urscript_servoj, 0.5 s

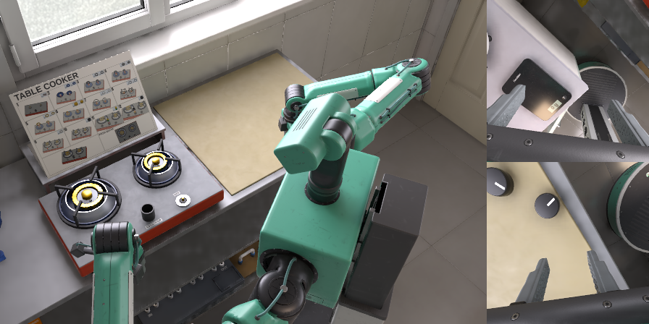R joints 84 116 -107 135 -104 72 -15, 252 -511 83, 0 1 -100, -58 81 1, 51. L joints 100 70 -77 130 -72 105 -117, 406 310 322, 0 0 -100, 0 -100 0, 110. Torso joints 617. Base. Camera -18 764 1428, 22 -63 -75, -93 -36 3
servoj([1.4637, 2.0188, -1.8606, 2.3497, -1.8097, 1.2599, -0.2612]) # right
rq_move(137) # right
servoj([1.7473, 1.2135, -1.3365, 2.2614, -1.2602, 1.8352, -2.0451]) # left
rq_move(0) # left
set_torso([0.617])
set_base([0.000, 0.000, 0.0000])

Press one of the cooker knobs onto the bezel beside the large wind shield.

servoj([1.4446, 2.1637, -1.9099, 2.2670, -1.8065, 1.1804, -0.3013]) # right
servoj([1.7477, 1.2124, -1.3365, 2.2596, -1.2606, 1.8360, -2.0457]) # left
set_base([0.000, 0.000, -0.0004])
